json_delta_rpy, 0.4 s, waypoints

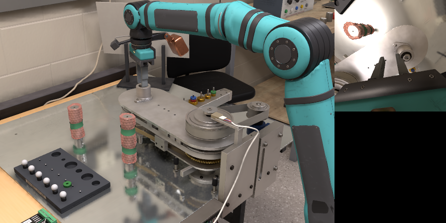R 416 -672 235, 0 0 -100, 16 -99 0, 31. Base. Camera 638 534 730, -22 -87 -45, -97 25 0

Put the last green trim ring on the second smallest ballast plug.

{"arm": {"position": {"x": 136.4, "y": 111.2, "z": -5.8}, "rotation": {"roll": 0.2, "pitch": -0.4, "yaw": -11.0}}, "base": {"forward": 0.0, "left": 0.1, "turn_left": 0.0}}
